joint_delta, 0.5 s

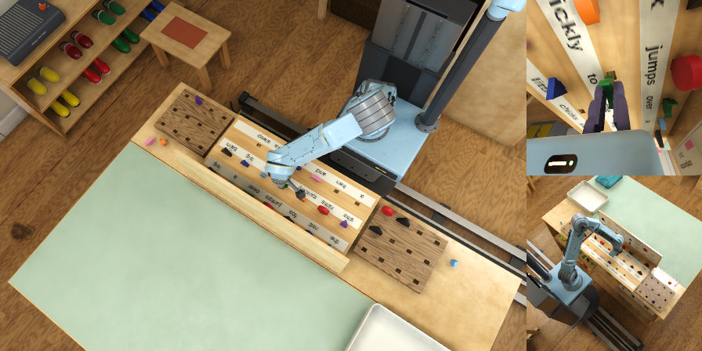R joints -18 36 -46 120 28 48 23, 470 -120 36, -1 0 -100, 100 0 -1, 11. Torso joints 391. Base. Camera 863 173 1342, -27 -26 -93, -57 82 -6

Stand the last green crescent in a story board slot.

R510509514505525478491489 B500500500
